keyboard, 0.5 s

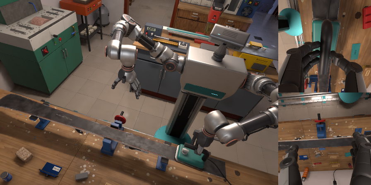R -5 657 667, 0 100 0, 96 0 -28, 126, tips 0 -75 145, 23 74 147, 0 74 147, -23 74 147. L 376 782 412, 0 100 0, -33 0 -94, 20, tips 0 20 144, 23 -18 146, 0 -18 146, -23 -18 146. Base. Camera 1047, 7 71 71, 99 -10 0

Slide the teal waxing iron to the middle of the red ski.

L> x15 B -1 -119 0.0
